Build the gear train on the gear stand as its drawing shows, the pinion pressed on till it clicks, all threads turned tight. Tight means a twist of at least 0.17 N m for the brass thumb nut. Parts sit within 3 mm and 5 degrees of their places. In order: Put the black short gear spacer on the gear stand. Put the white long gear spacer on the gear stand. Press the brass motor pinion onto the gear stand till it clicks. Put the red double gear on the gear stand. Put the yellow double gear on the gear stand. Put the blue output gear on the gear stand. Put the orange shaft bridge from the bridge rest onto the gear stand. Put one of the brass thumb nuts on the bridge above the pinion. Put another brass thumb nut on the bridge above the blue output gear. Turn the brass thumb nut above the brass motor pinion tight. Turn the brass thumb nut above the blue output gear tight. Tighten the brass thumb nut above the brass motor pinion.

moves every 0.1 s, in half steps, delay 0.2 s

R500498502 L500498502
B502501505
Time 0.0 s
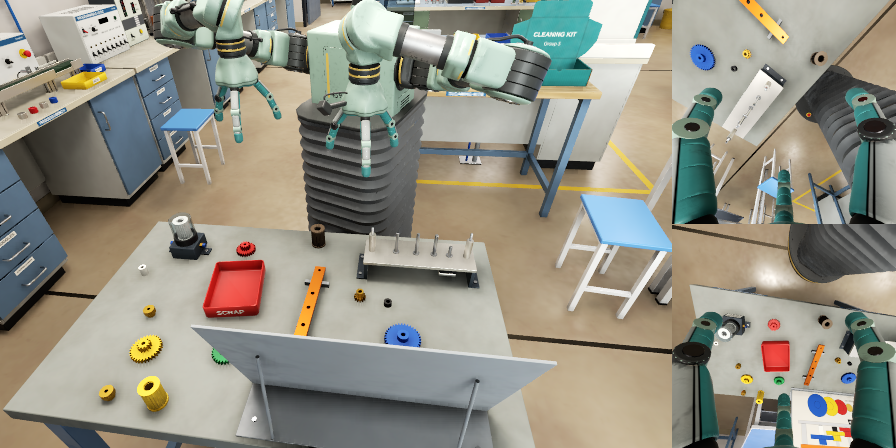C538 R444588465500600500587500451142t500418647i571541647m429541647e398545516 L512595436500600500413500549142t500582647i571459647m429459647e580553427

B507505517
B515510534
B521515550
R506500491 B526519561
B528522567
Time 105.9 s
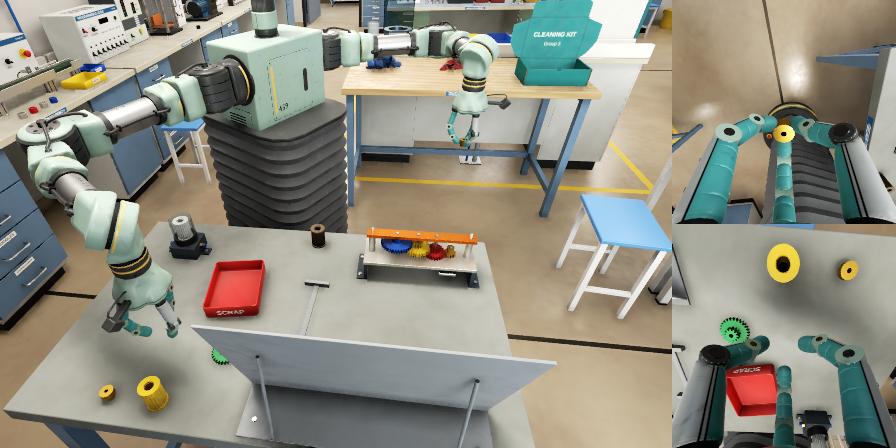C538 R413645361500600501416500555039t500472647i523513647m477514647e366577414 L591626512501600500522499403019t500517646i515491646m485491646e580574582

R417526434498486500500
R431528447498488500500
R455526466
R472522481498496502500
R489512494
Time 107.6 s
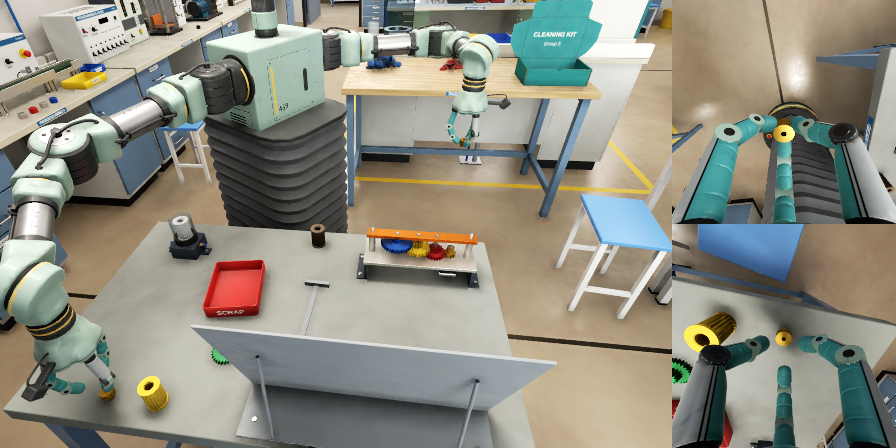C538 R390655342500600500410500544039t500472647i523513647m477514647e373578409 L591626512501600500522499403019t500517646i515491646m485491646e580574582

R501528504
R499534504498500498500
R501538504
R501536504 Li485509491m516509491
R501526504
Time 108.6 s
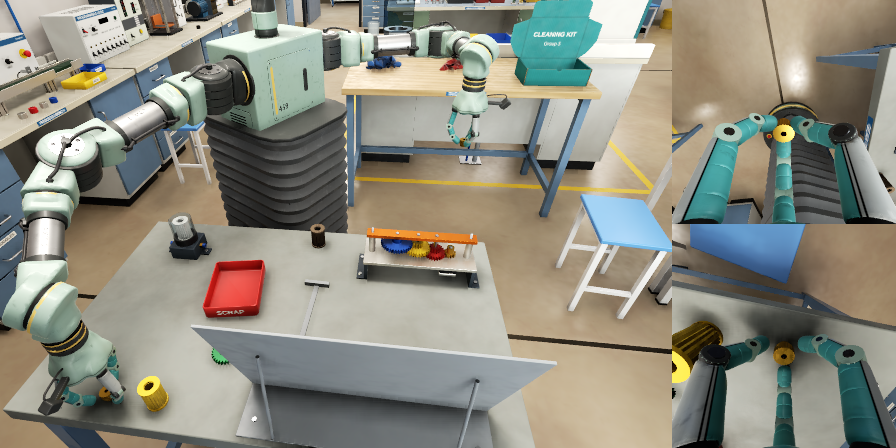C538 R389666342500600500410501544039t500472647i523513647m477514647e376581407 L591626512501600500522499402019t500517646i516492646m485491646e580574582

hold
Rt500506499i497498500m504497499
Ri496498500
Rt500506500i496498500m504497500 Li484508491
Rt500505500i496498500m504498500
Rt500505500i496498500m504498500
Rt500505500i496498500m504498500
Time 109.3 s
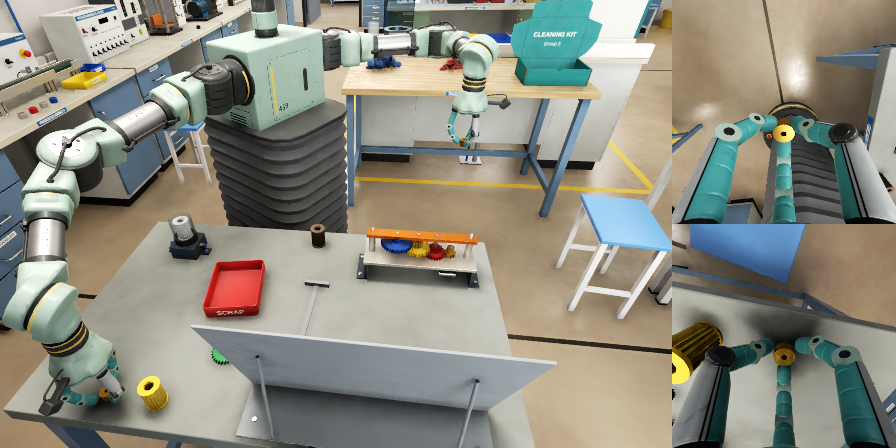C538 R390666342500600499410501544028t500479647i520511647m481511646e376581407 L591626512501600500522499403019t500517646i516492646m485491646e580574582

Rt500505500i496497500m504498500
Rt500501499i499499499m501499499
Rt500505497i493496496m507496496
Rt500510494i487492492m513492492
Rt500513493i484491491m516490491 L497498505
R501492504t500512494m515491492 L482498513
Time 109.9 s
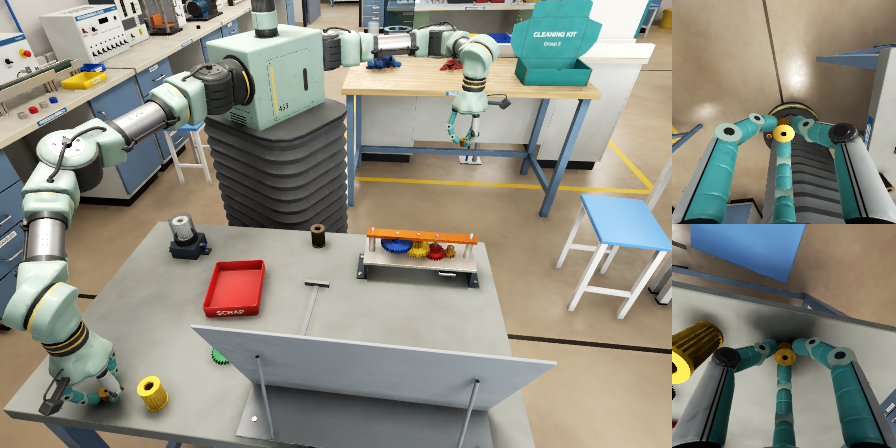C538 R390666342501600499410501544021t500483647i517510646m484510646e376581407 L591626512501600500522499403019t500517646i516492646m485491646e580574582

R501486504 L467498522
R499476504 L464498525500500502500i483507491m515510491
R499466504i485491492 L471498522
R499450504 L482498511
R500434502
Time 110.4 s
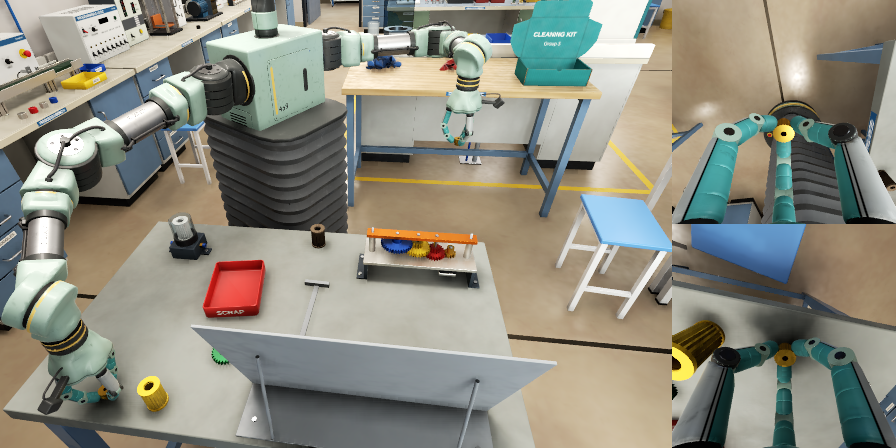C538 R390665342501600499410501544019t500484646i516509646m485509646e375580408 L586626514501600500522500402019t500517646i515491646m485491646e580574585

R500424502
R500426502
R499440504
R499456504
R499474504 Li484508492
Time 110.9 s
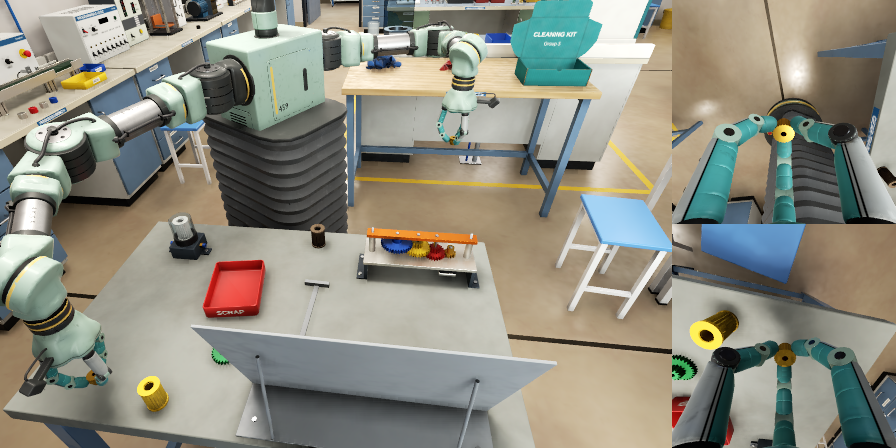C538 R390651342501600499410501544019t500484646i516509646m485509646e371577410 L584626515500600500522500402019t500517646i515491646m485492646e580574586

R500488502
hold
hold
hold
hold
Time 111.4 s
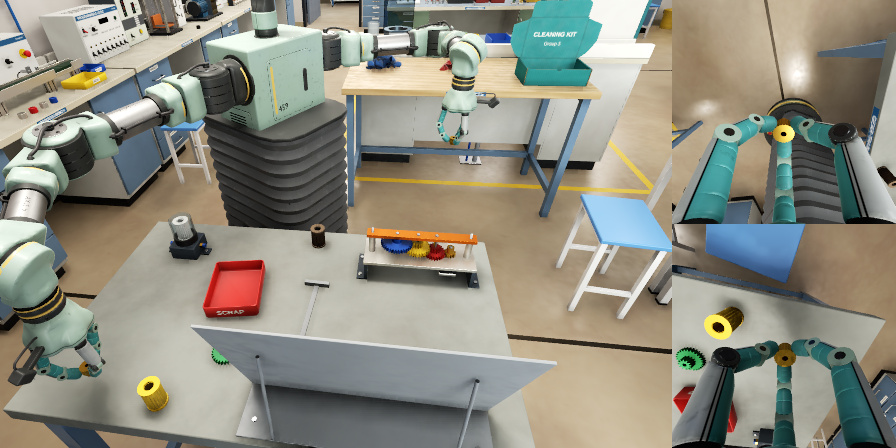C538 R390646342501600499410501544019t500484646i516509646m485509646e370577410 L584626515500600500522500402019t500517646i515491646m485492646e580574586

hold
L501498506
L501498508
hold
Li485509491m516509491
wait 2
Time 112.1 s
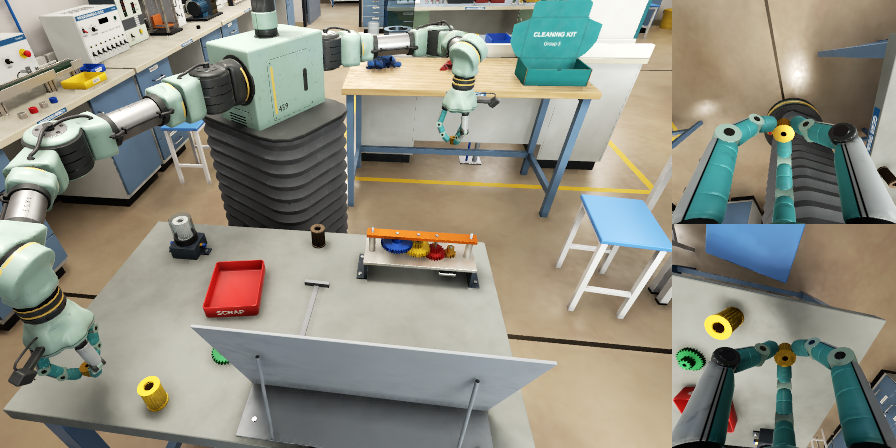C538 R390646342500600499410501544019t500484646i516509646m485509646e370577410 L584626516500600500522500402019t500517646i515491646m485492646e580574586

B502502497
B511510485
B523520467
B533529452
L514506501 B539534445
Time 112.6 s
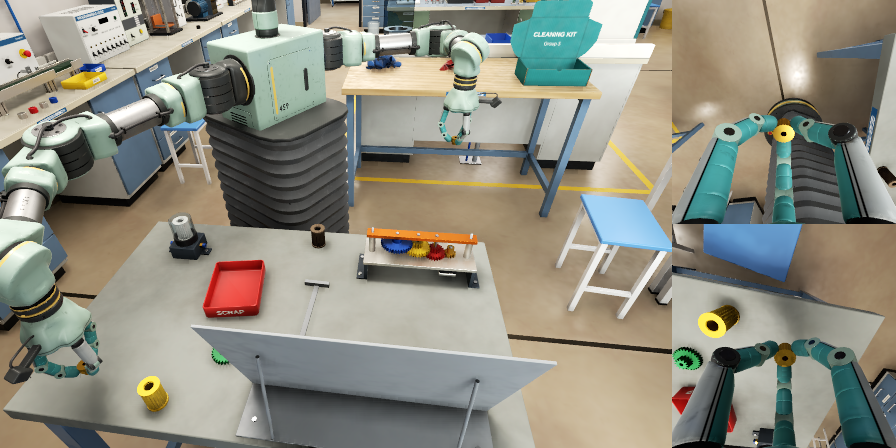C538 R386646344501600499412501547019t500484646i516509646m485509646e371577412 L586625512501600500519500402019t500517646i515492646m485491646e583574584

B540534445
B534530451
B524522464
B512511482
hold
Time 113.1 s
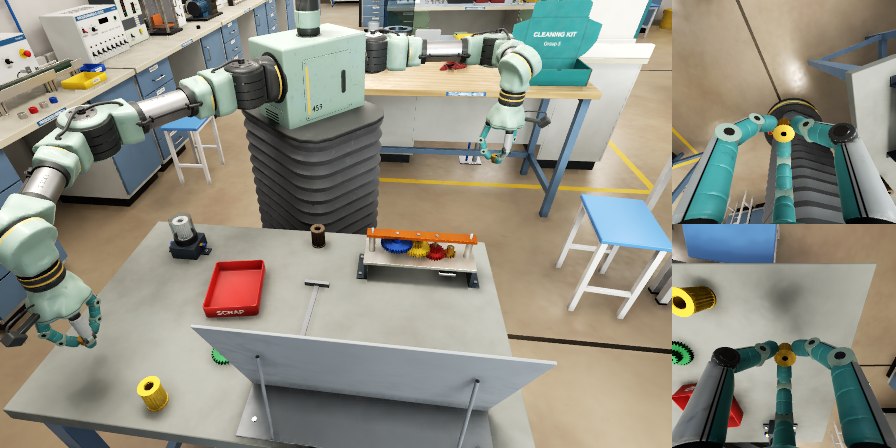C538 R380645358500600499422500562019t500484646i516509646m485509646e374577427 L608627486499600500501500400019t500517646i516492646m485491646e614574558

hold
R496498503
hold
hold
L504502501500500500500i484507492
